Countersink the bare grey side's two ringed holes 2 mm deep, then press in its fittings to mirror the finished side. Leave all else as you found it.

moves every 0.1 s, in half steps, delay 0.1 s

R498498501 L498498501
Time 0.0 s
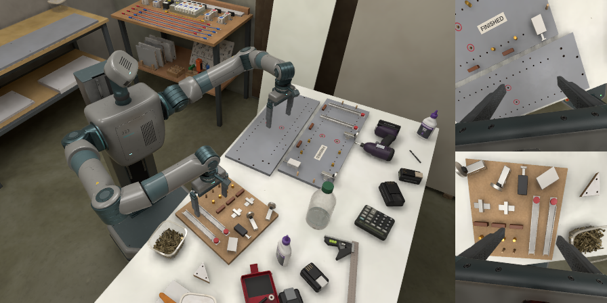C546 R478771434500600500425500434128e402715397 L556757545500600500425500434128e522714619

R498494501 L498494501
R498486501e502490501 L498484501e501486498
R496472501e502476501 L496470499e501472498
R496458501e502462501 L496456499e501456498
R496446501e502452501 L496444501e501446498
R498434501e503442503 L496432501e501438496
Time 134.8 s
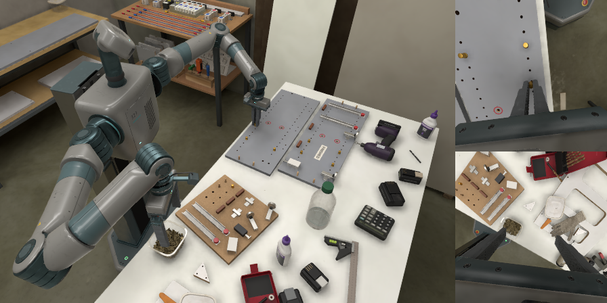C546 R454710374500600499486499401122e389679333 L532788574500600500416500554010e484692638

hold
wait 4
L498498499
hold
hold
hold
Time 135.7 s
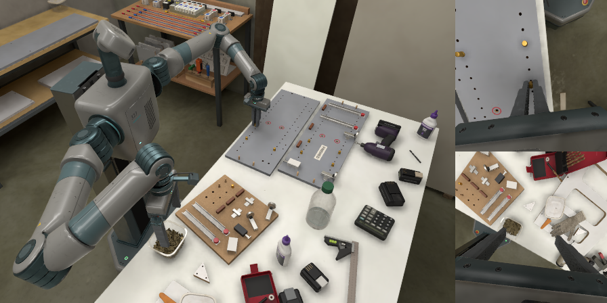C546 R454710374500600499486499401122e389679333 L532788574500600500416500554010e484692638

L498504499
L498510499
L498512499
L499510498
L499510498
L498508501
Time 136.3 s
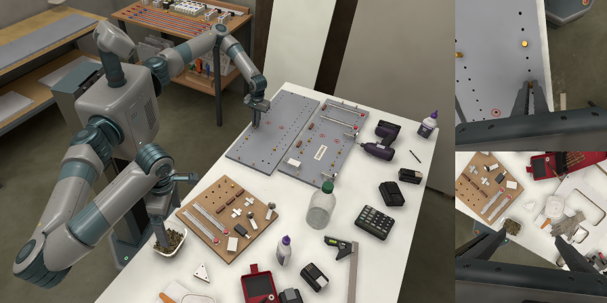C546 R454710374500600499486499401122e389679333 L532791574500600500416500554010e485693637

L498510501
L498510501
L498512501
L498514501
hold
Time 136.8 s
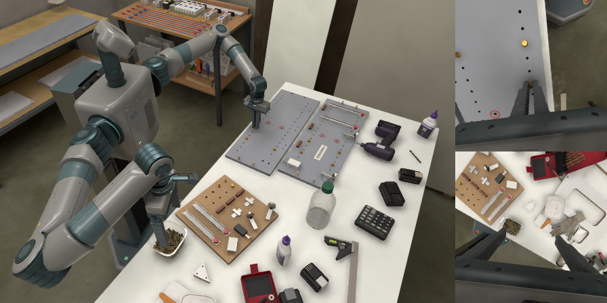C546 R453710374500600499486499401122e389679333 L532792574500600500415500553010e485693637

hold
L498510501
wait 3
L498514501
L498518501
L499522502
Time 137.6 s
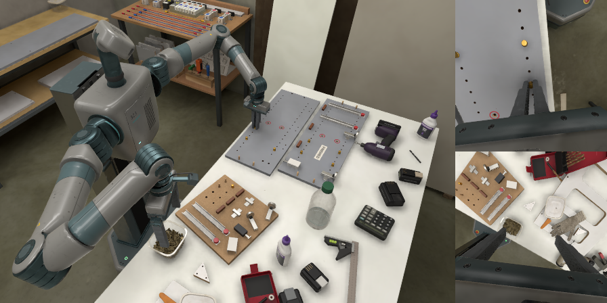C546 R453710374500600500486499401122e389679333 L532793574500600500416500553010e485694637

L499522502
L497526503
L497532503
L497536503
L497542505
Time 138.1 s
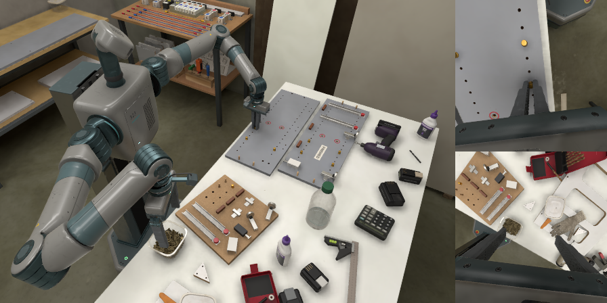C546 R453710374500600500486500401122e389679333 L532793574500600500416500554010e485694637

hold
hold
hold
L497532503
L497522503
L499514502
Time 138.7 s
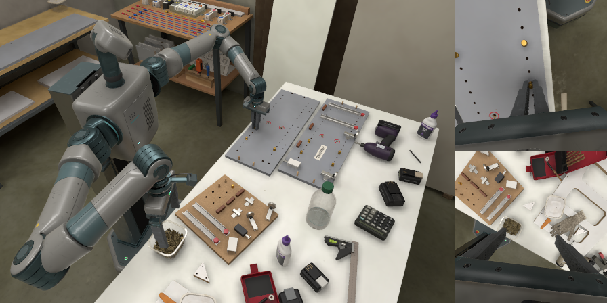C546 R453710374500600500486500401122e390679333 L532794574501600500416500554010e485694637

L498508501
L498504501
L500502500
L500500500
hold
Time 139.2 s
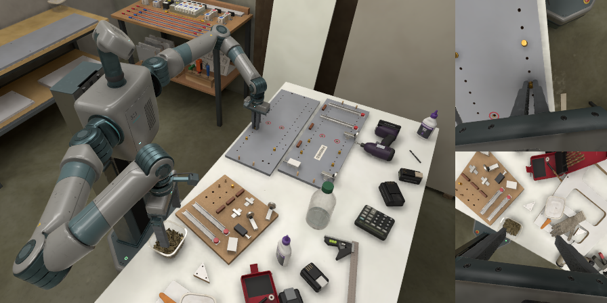C546 R454710374500600500486499401122e389679333 L532794574500600500416500554010e485694637

hold
L500500500500500500518
hold
hold
hold
hold
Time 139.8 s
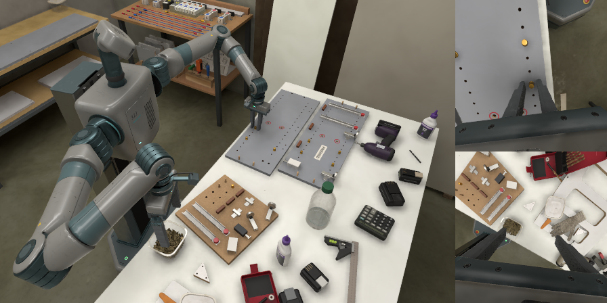C546 R454710374500600499486499401122e389679333 L532794574500600500416499554028e485694637

hold
L498494499
L498486499
L497472497e501486502
L496456495
L492434486
L489416474500502500500
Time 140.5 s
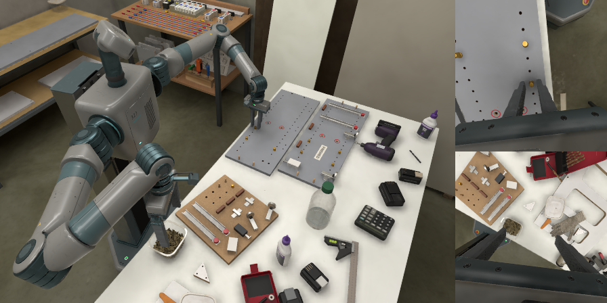C546 R454710374500600499486499401122e389679333 L532790573500600500416500554028e485692637

L485400461500504500500
L482390449500506500500
L477394438500506500500e523460479
L474404426500506500500e538460465
L470426413500506500500e549462453
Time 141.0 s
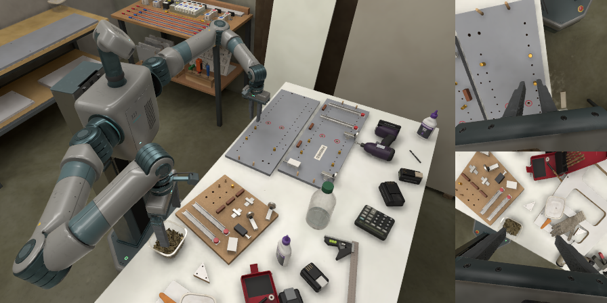C546 R454710374500600499486499401122e389679333 L529770565500600500417500556028e486687637

L464448400500508500500e562464438
L459472387501508502500e573472424
L458486377501508502500e580476412
L457494371499506502500e581480401
L454498369498506501500e580484389
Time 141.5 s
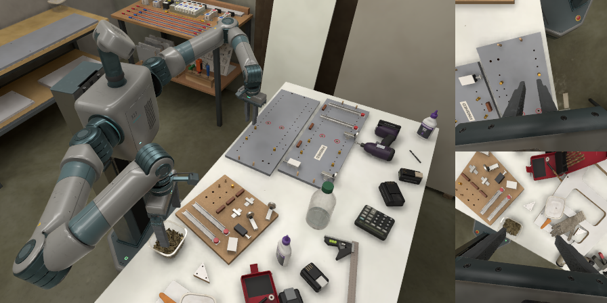C546 R454710374500600499486499401122e389679333 L521759540500600501420500560028e502679619

L454500369498506501500e576484382
L454500369498506501500e572484375
L455498371498506501500
L455498371498508501500
L455502371498508501500
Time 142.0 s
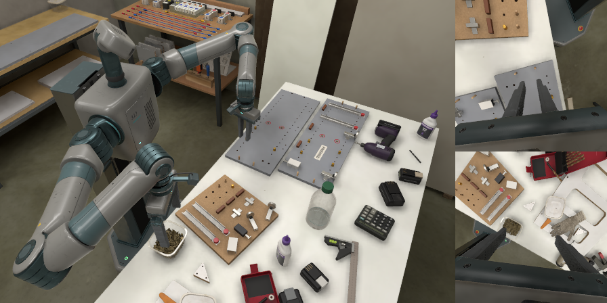C546 R454710374500600499486499401122e389679333 L512759512500600500423500564028e517675593

L456506375498508501500e541496362
L460520382
L463538394500506500500
L467564408500506500500
L473584422498508499500
